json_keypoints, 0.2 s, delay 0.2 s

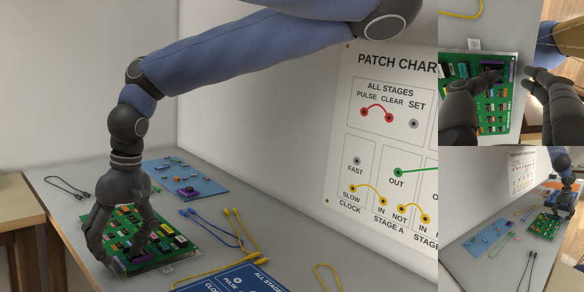R 349 -308 46, -6 6 -100, -72 69 9, 44, tips 0 -34 177, 15 32 178, -15 33 178. Camera -346 -635 507, 94 18 -30, 20 -98 4
{"arm": {"points": [356.6, -314.8, 165.8, 371.9, -329.5, 43.5, 325.8, -285.8, 49.1], "thumb": [0.0, -34.0, 176.7], "index": [15.2, 32.1, 178.2], "middle": [-15.2, 32.5, 177.9]}}

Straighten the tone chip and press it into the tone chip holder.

{"arm": {"points": [359.7, -317.6, 165.3, 375.1, -332.3, 42.9, 328.8, -288.5, 48.6], "thumb": [0.0, -34.1, 176.8], "index": [15.2, 32.4, 178.3], "middle": [-15.2, 31.9, 178.1]}}
